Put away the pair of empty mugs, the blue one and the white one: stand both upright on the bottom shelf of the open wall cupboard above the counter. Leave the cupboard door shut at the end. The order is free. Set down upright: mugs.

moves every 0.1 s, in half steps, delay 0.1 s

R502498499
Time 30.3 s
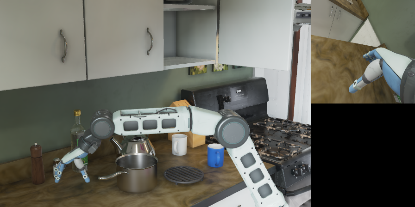C513 R428630532501600500400501506081t513490603i518589604m503590605r489590602l476588586e557590543

Rt500499500i500502500
Rt500493497i500508496m500505498r500502499
Rt499487493i500512493m500512493r500508496l500504497
Rt500483489i500517489m500514491r500512493l499510493
Rt499486489i500516487m500513490r500517488l498515486
Ri500511490m500510492l498513488
Ri500505494r500508493
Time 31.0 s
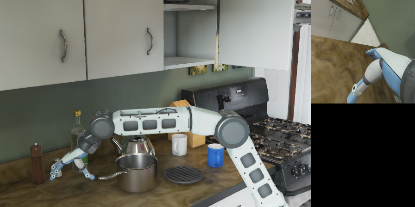C513 R428630532501600500400501506081t512471591i518607594m503606595r489606592l475599577e557590543

hold
Rt501500500i500499501m500499501r500499501
R512496512496500502500t501504504i500495504m500495504r500495504l502496504
R526494532492500502500i500494504
R541490556486502502500t501504503i500495504m500495504r500495504l501497503
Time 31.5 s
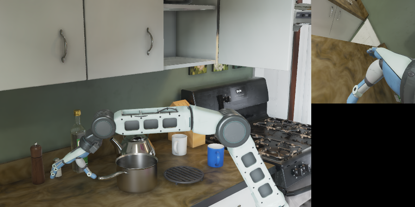C513 R428630533500600499400500506081t512470591i518608592m503608593r489608590l475603573e558589544

R553490572481502502500t500503502
R561490584478502501500
R564490587478502501500t500502501
R566488591477502502500t500502501i500497502m500498501
R568490590477502502500t500501501i500499500m500499500
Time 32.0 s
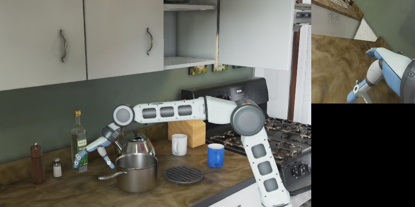C513 R442628552498598482400500508081t513475595i518603596m503603597r489603594l476600576e574583553

R568492590477504502500t500502501i500498501m500499500
R568490585477504502500t500499500i500501499m500501500
R569490587478506501500t500499500m500501500
R571490586478506501500
R572490584479506503500
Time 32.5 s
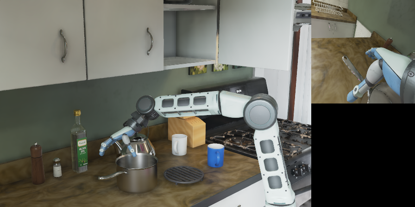C513 R461626575495592461401500512081t513476596i518602596m503603597r489603594l476600576e588579558

R572490584481508502500
R573490583481508502500
R573490581481508502500
R574490580481510502500
R577490581480512505500
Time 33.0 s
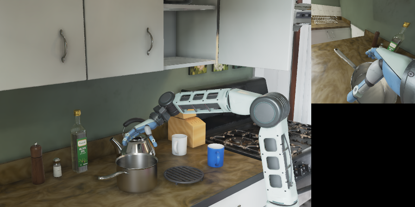C513 R480624597489583445402500519081t513476596i518602596m503603597r489603594l476600576e596578560

R576490579482512504500
R575490578482512504500
R578490579483514506500
R579490576485514505500
R578490574485514505500
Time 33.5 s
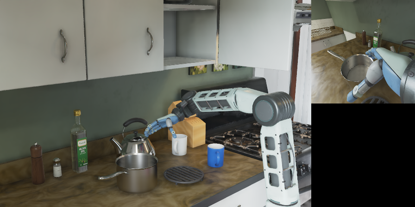C513 R503621621476570433406499533081t513476596i518602596m503603597r489603594l476600576e600578562

R579490576483514506500
R579492576483514506500
R581494575484514508500
R582496572484516508500
R585498569484516508500
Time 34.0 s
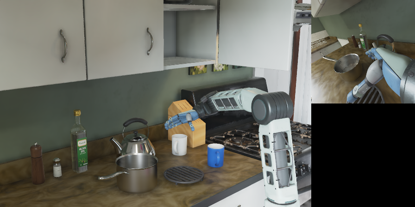C513 R524619642462557427411500546081t513476596i518602596m503603597r489603594l476600576e600579568

R586504568483516510500
R589508565482518513500
R591514559482520513500
R596520555482520513500
R594528547480518514500
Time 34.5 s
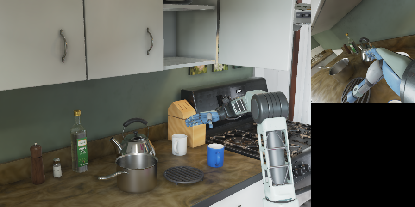C513 R545620658446541427419499559081t513476596i518602596m503603597r489603594l476600576e600580577

R595534544481520516500
R591538535482520517500
R587540526483520516500
R570536518486516513500
R553526511490512511500
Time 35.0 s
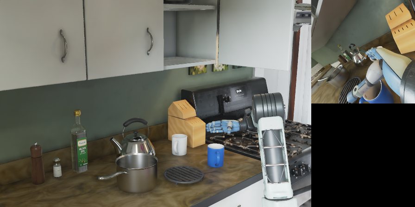C513 R572630670427517434433500574081t513476596i518602596m503603597r489603594l476600576e602583587

R530516504494506507500
hold
hold
hold
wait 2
R501496497
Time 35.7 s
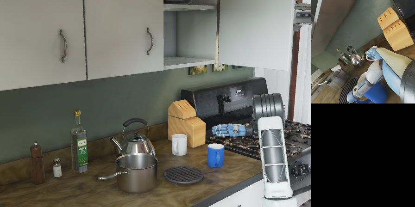C513 R577633671424512437436500577081t513476596i518602596m503603597r489603594l476600576e604585591

hold
R503496497
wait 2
R494516492
R486536484
R480552481
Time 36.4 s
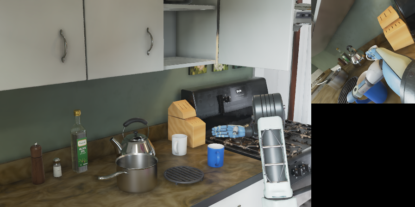C513 R576636670424512437436500577081t513476596i518602596m503603597r489603594l476600576e603585591

R477560480
R477562480
R482554480
R486544484
R491532489
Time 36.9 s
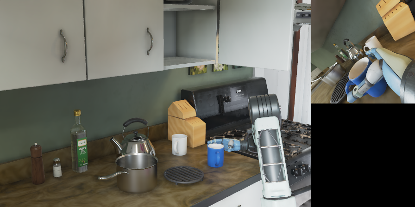C513 R570652665424512437436500577081t513476596i518602596m503603597r489603594l476600576e601586594

R497516493
R500504496
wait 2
Rt500503501i500497502m500496503r500496503l500497503
Rt500505503i500497503m500495504r500495504
Ri500497503m500494504r500495504l500497503
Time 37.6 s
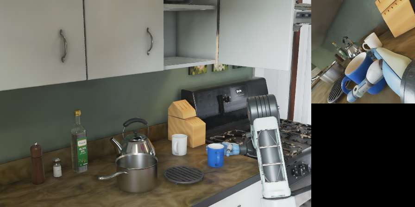C513 R569655664424512437436500577081t513477596i518601597m503601599r489601596l476598578e600587596

Ri500495503m500494503r500494503l500496504
Ri500493504m500494503r500493504l500496504
Rt500502501i500494504m500495503r500494503l500496503
Rt500503501i500495503m500495502r500495502l501494504
Rt500503501i500493503m500495501r500494501l500493504
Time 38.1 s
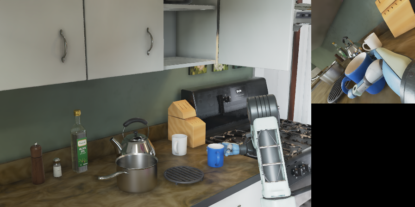C513 R569655664424512437436500577081t513482600i517593602m503592604r490592601l476591584e600587596

Rt500504502i500493502m500495500l500495503
Rt500504502i500499500m500495500r500494500l500495503
Rt500504502m500494500r500494500l500495502
Rt500504502i500503499m500494500r500494500
Rt500504502m500499501r500499500l500498501
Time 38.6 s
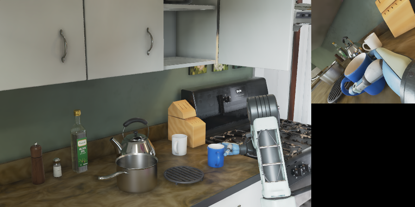C513 R569655664424512437436500577081t512488602i517590604m503584605r490583602l477580590e600587596

Ri500502500l500493502
Rt500503501l500490502
Rt500503501l500495501
Rt500507502i500495502m500498500r500499500l500508497
Rt500523504i500487504m500494500r500497501
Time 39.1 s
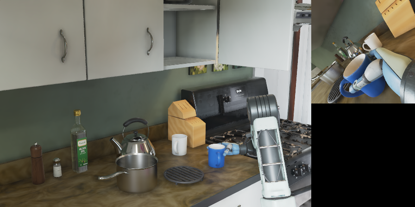C513 R569655664424512437436500577081t513490603i518592603m503584606r490583602l477575591e600587596

Rt501538502i500480504m500490500r500496501
Rt501538500i499482503m500488500r500493501
R501494497t501540499i499480503m500483499l500505497
R501472497500502500500r500492501
R501446497500504500500l500504498
R504420498500512500500i500481503l500503498
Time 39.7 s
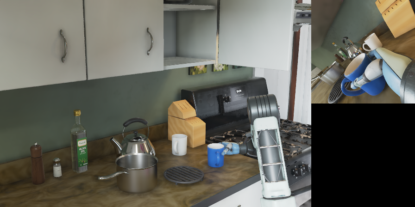C513 R569654664424512437436500577073t512498606i517585605m503583606r489583602l477585587e600586595

R503402503500522500500
R503390503500530500500l499500500
R503386503500534500500
R503384503501536502500
R503386503501538502500
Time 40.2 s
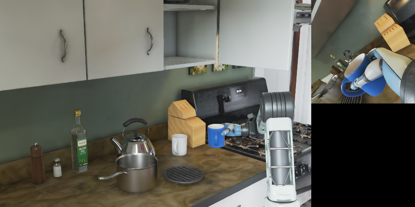C513 R569627666412512455454500589074t512497605i517585606m503582606r489582602l476588585e607579572

R501384502500540500500
R498386501500538500500
R494384501500538500500
R493384503498540501500
R491388504498538501500
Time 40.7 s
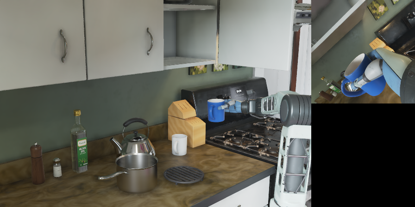C513 R568597669402513488488500599074t512497605i517585606m503582606r489582602l476588585e618577545

R489388509501538502500
R490390516500536500500
R490388522500536500500e483500488
R493390528503536501500e471498500
R495390531501536502500
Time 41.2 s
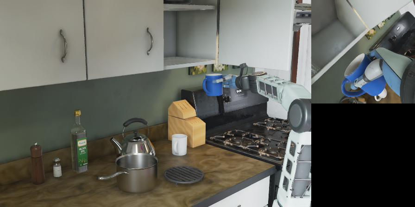C513 R565568674403513522523501597074t512497605i517585606m503582606r489582602l476588585e620578536

R495394531500534500500
R494392534500534500500
R495402533501532502500
R499410531501528502500
R500430524501522502500
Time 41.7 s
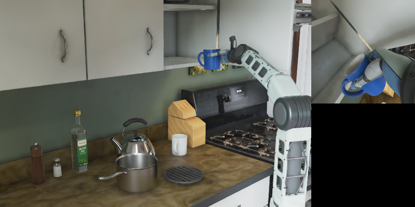C513 R564539684415513552552500585074t512497605i517585606m503582606r489582602l476588585e610577543

R501452517501516502500
R503474507501508502500
hold
hold
Rt503539499i500482503l501501500
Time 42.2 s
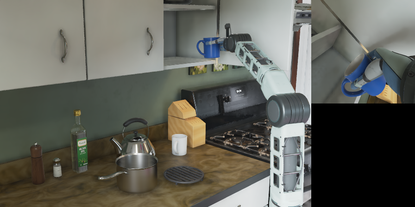C513 R564528689422512562562500578074t512497605i517585606m503582606r489582602l476588585e608577551

hold
Rl501499501
Rl500497502
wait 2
R498498519l500498501
R491498542
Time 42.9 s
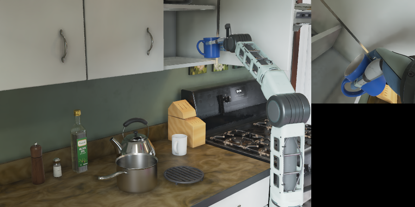C513 R564528689422512562562500578074t512497605i517585606m503582606r489582602l476586587e608577551

R484502565
R477502574t502539499l500502499
R466504579
R457504575
R452504568t501539499i500482503l500499501
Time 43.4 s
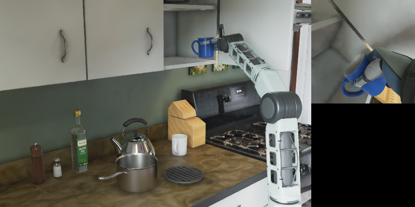C513 R558529707422512562562500578074t512497605i517585606m503582606r489581602l476586587e607579571

R450504563
R453508555e473530581
R460512547
R478518530
R490520511
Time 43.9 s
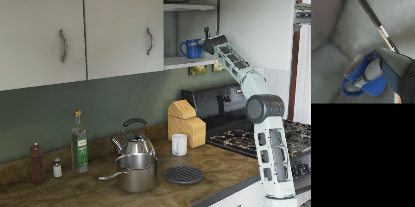C513 R546532724422512562562500578074t512497605i517585606m503582606r489582602l476585587e601586594

R498510501
R501502497
hold
hold
Rt501529501i499487503m501488500r500495500
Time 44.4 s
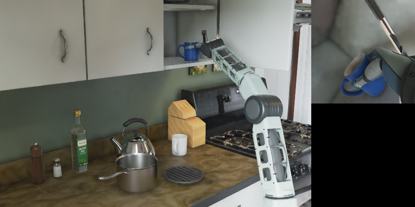C513 R544536726422512562562500578074t512497605i517585606m503582606r489582602l476585587e600586594

Rt500510501i500496501m500496500r500498500
Rt500499500i500501500m500501500r500501500l500501500
Rt500499500i500501500m500503500r500503500l500502499
Rt500499500i500503499m500504500r500503500l500503498
Rt500499499i500504498m500504500r500505500l500504497
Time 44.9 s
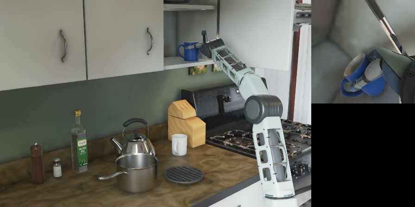C513 R544536726422512562562500578080t512493604i517587605m503583606r489583602l477586587e600586594

Rt500490495i500508495m500512496r500513496l500509494
Rt500488494i500509495l499509494
Rt500492496i500505497m500508496
Ri500502499l500501499
R506496493
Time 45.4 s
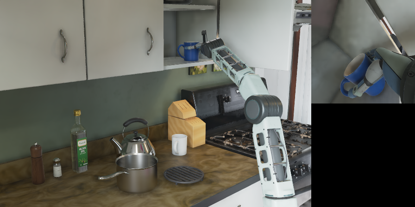C513 R544536726422512562562500578081t512482599i517596600m503596602r489596599l476595581e600586594

R519494480
R535492466
R547488450
R556490439
R561488428
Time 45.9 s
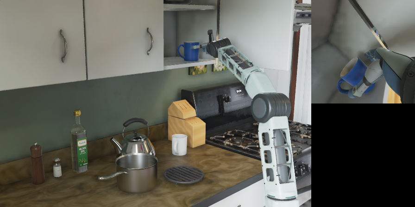C513 R552535718422512562562500578081t512483599i517596600m503597601r489597598l477594581e604582585

R562488421
R558490411
R551502410497496499500
R529524414496490495500
R506548422497484493500
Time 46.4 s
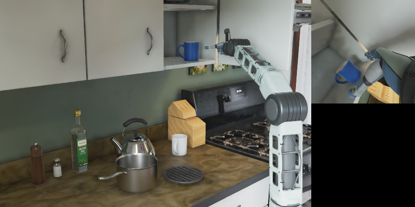C513 R566535695421513560560500580081t512482599i517596600m503597601r489597598l477594581e609577558

R480566439496480491500
R464576455493476490500
R457584469492474488500
R460588481494472487500
R464590494493470485500
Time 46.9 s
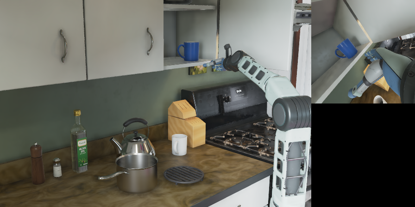C513 R559553682413522544545500589081t512482599i517596600m503597601r489597598l477594581e610577541

R470590507495468485500
R476590524496468486500
R477592535497468488500
R477590541500468496500
R476588544502470504500
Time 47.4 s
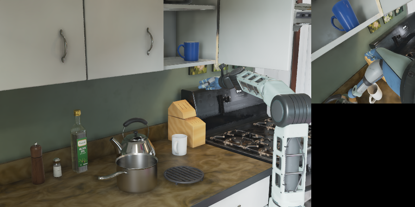C513 R549581686407534513514500599081t512482599i517596600m503597601r489597598l477594581e611577550

R473590546502472508500
R471592547501472511500
R473588546498472514500e486518599
R471588547497472517500e490526608
R474580545498474519500
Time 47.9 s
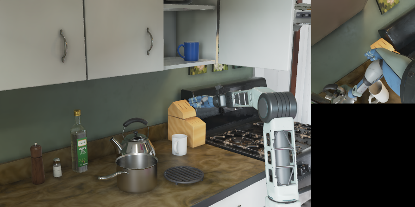C513 R541606699404525487487501599081t512482599i517596600m503597601r489597598l477594581e607579574

R474572539499476516500
R480556529497482512500
R487538519498488510500
R493518508
hold
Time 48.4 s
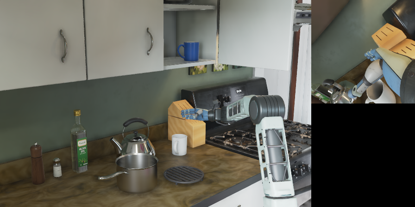C513 R536621707405513471471500596081t512482599i517596600m503597601r489597598l477594581e604587597

hold
hold
R496518495t500497499i500505497m500505497r500505497l500505496
R490540492t499494497i500506496m500506496r500507495l499506495
R485560491
R482572491t498497497
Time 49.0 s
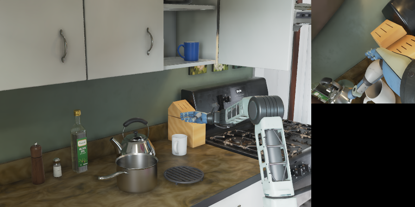C513 R534625706405513471470500596081t512481599i518599598m503600599r489600597l476597579e604588598

R485578491t501499499
R490576493
R491570495
R489560494
R490548493
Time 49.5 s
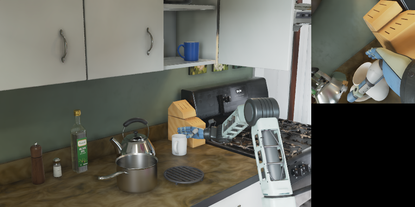C513 R530647705405512471470500596081t513477596i518602596m503603597r489604594l476600576e601592605

R493534494
R496516495
hold
R502498499
hold
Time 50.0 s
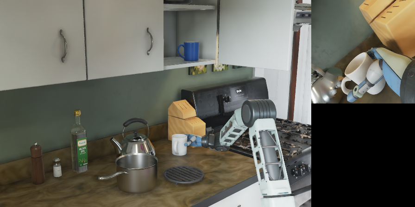C513 R528655704405512471470500596081t513477596i518602596m503603597r489604594l476600576e600594609

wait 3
R502494499
hold
R501496497
hold
hold
Rt500505503i500495503m500495503r500495503l501495504
hold
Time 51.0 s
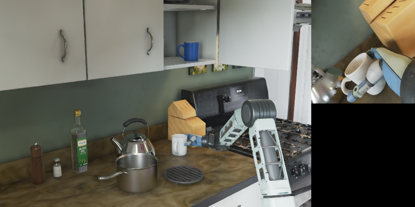C513 R528655704405512471470500596081t513477596i518602596m503603597r489603594l476600576e600594609

Ri500496503m500495503r500496503l500496504
Ri500497502m500496503r500496503l500495504
Ri500496502m500496503r500496503l500495504
Rt500502501i500496503m500495503r500495503l500496503
Rt500503501i500497502m500495503r500495503l500495503
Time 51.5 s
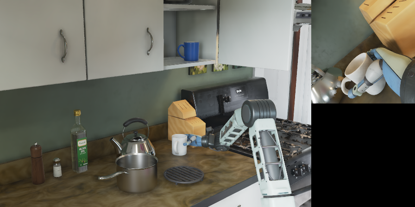C513 R528655704405512471470500596081t513482599i517596600m503596602r489597598l476592583e600594609

Rt500504502i500495503m500495502r500495503l500495503
Rt500503502i500494503m500495501r500495502l500497502
Rt500503502i500494502m500495500r500494501
Rt500504502i500499500m500494500r500495500
Rt500505502m500494500r500495500l500498501
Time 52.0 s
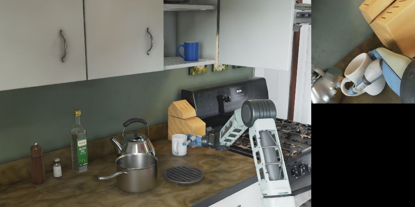C513 R528655704405512471470500596081t512486602i517589604m503587605r489588602l476587587e600594609

Rt500505502i500503499m500494500r500495500l500497502
Rm500499500r500495500
Rt500503501r500495500l500498501
Rt500505501i500497501m500497500r500499500l500498501
Rt500521503i500489503m500492500r500497500
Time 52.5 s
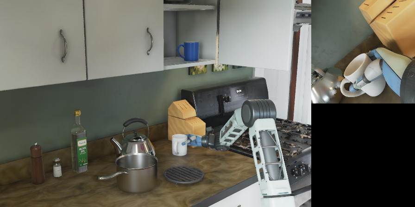C513 R528655704405512471470500596081t513492604i517591603m503583605r489581602l477582589e600594609

Rt501536502i500482504m500488500r500495501
R503484497t501538500i500482503m500487500r500493501
R504462494t501540498i500482503m501481499r501492501l500499501
R512448473500508500500i500480503l500496502
R522450439500522500500
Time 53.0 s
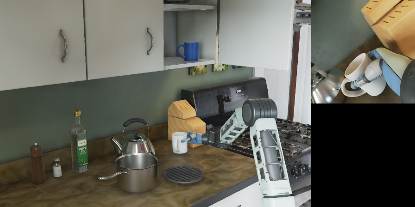C513 R528650703405512471471500596072t513498605i517584606m503582605r489582602l477581590e600593607

R530444422500530500500
R532428426498534501500
R531412437498536501500
R529402445500536500500
R527398453500534500500
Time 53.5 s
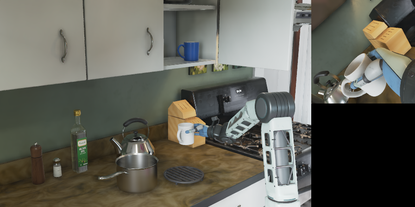C513 R536632687401512501501500600072t513497605i518584606m503581605r489581602l477578590e605580575

R526394455500532500500
R523394459500530500500
R521394464501530502500
R518390467501528502500e515504418
R516392473500524500500
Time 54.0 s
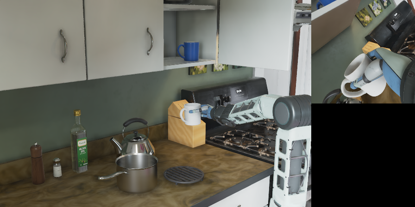C513 R542604677405512530530500595072t513497605i518584606m503581605r489581602l477578591e612577544

R516398477500522500500
R509410482500516500500
R508424490500512500500t500540498i499481502l501498501
R509420491500512500500
R509416491500514500500e536502512
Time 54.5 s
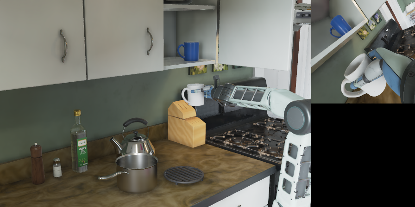C513 R545580673412512545546500589072t513497605i517583606m503581605r489581602l477578591e618578534

R508408494500514500500e524500513
R509400496501512502500
R507392497501512502500
R506388499500512500500
R504388500500510500500
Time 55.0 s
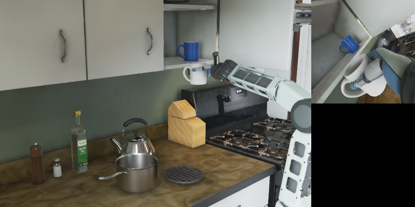C513 R547554672418512556556500583072t512497605i517582606m503581605r489581602l477578591e625578539

R504396500501508502500
R504404500501506502500
R503426501502506499500
R503448501502504499500
R502472499
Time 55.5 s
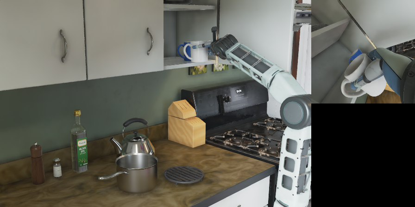C513 R547530673422513561562500579072t512497605i517582606m503581605r489581602l477578591e619577547

R504488498t502540498i500483502l499498501
R504496498
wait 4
R504498498
hold
hold
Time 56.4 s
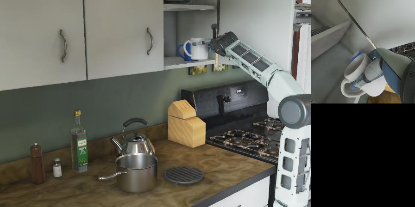C513 R547528674422512562562500578072t513497605i517582606m503581605r489581602l476578591e618577548

hold
R482498504
R458498513t500540498l501499500
R437502525
R428502531
R424502541
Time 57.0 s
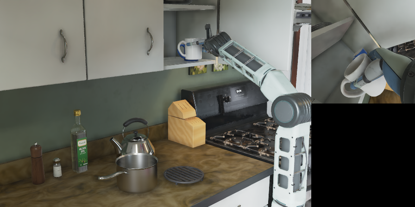C513 R541528676422512561562500578072t513497605i517582606m503581605r489581602l477577591e612577553

R429502551
R438504557
R444506561
R453508557
R459512550
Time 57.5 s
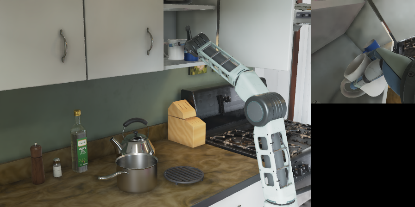C513 R520531692422513562562500578072t513497605i517582606m503581605r489581603l477577591e592580568

R475518531
R490520511
R499510498
hold
R504498498t499540498i500484502l499500500
